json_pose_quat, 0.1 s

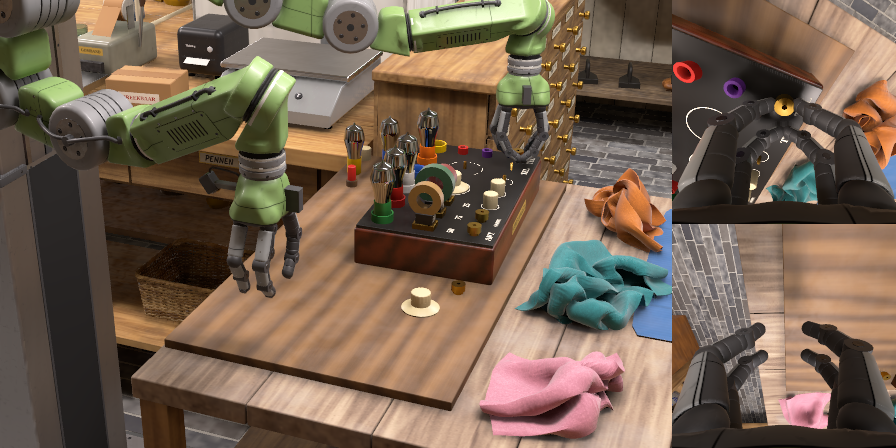R 472 -269 151, 0 0 -100, 0 100 0, 40, tips 18 -28 146, 18 28 146, -18 28 146, -18 -28 146. L 661 406 104, 3 -7 -100, 93 37 0, 15, tips 19 16 146, 18 -16 146, -18 -6 146, -18 5 146. Base. Camera 1027 -1399 821, -34 84 -43, 93 37 0
{"right": {"position": [0.472, -0.269, 0.151], "rotation": [0.001, 0.000, -1.000, 0.000], "gripper": 0.040, "thumb": [0.018, -0.028, 0.146], "index": [0.018, 0.028, 0.146], "middle": [-0.018, 0.028, 0.146], "ring": [-0.018, -0.028, 0.146]}, "left": {"position": [0.661, 0.406, 0.104], "rotation": [0.033, 0.562, 0.826, -0.019], "gripper": 0.015, "thumb": [0.019, 0.016, 0.146], "index": [0.018, -0.016, 0.146], "middle": [-0.018, -0.006, 0.146], "ring": [-0.018, 0.005, 0.146]}, "base": [0.000, 0.000, 0.000]}

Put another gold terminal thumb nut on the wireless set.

{"right": {"index": [0.018, 0.028, 0.147], "middle": [-0.018, 0.028, 0.147], "ring": [-0.018, -0.028, 0.147]}, "left": {"position": [0.654, 0.405, 0.104], "rotation": [0.028, 0.708, 0.705, -0.026], "gripper": 0.001, "thumb": [0.019, 0.006, 0.142], "index": [0.018, -0.002, 0.140], "middle": [-0.018, 0.007, 0.139], "ring": [-0.018, -0.007, 0.139]}}
